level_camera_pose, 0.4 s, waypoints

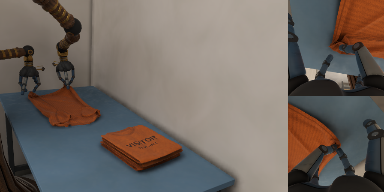R -551 595 2111, 13 99 3, 95 -13 30, 0, tips 0 -7 179, 115 0 177, 3 11 177, -116 0 177. L -788 626 1978, 0 100 1, 100 0 4, 35, tips 0 27 179, 146 0 158, 0 -28 179, -146 0 157. Base. Camera 1489, 2 30 96, 100 -7 0
R362649778513599503595487530000t500500500i500500500m500500500r500500500 L303656745500600501600500504035t500500500i500500500m500500500r500500500 B500500500

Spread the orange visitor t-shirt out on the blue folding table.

R361648777511599503596489527000t500531476m497462470 L302649744500600500600500501035i500500501r501500501
